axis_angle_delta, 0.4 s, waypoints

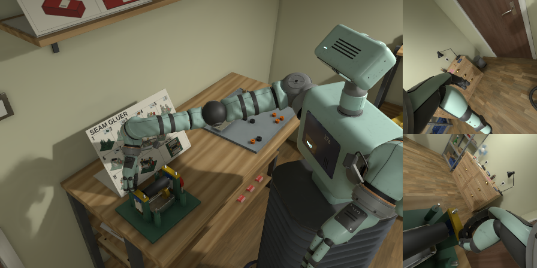R 661 -159 158, 0 1 -100, 45 89 0, 20, tips 13 22 104, 20 55 105, 5 55 105. L 318 393 475, 0 0 -100, -94 -34 0, 81, tips 13 10 103, 18 -89 104, 3 -90 105. Base. Camera 608 659 992, -18 -77 -61, -97 23 0

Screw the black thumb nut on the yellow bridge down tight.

right position: -0.1 -0.1 0.0; rotation: -0.01 0.01 -1.00 32.3; gripper: 0.3; thumb: 0.2 2.5 -0.9; index: -0.1 -1.1 -0.4; middle: 0.0 -1.0 -0.5
left position: 0.0 -0.1 0.1
base: 0.0 0.0 0.0
